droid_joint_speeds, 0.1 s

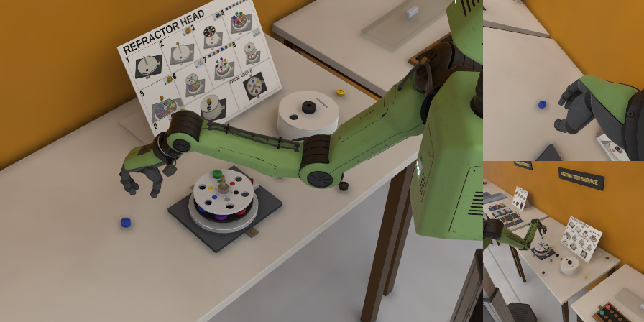R joints 31 9 74 -70 13, 653 -256 93, -1 0 -100, 96 -27 -1, 31, tips 15 24 124, 24 70 125, 6 70 125, -10 41 66. Torso joints 826. Base. Camera 382 850 1286, 3 -71 -70, -100 -6 1

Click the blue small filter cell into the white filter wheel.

[0.39, -0.14, -0.93, 0.57, -0.26, 0.67, 0.000, 0.000, 0.000, 0.000, 0.000, 0.000, 0.000, 0.000, 0.000, 0.000, 0.000, 0.000, -0.001, 0.000, 0.000, 0.00]
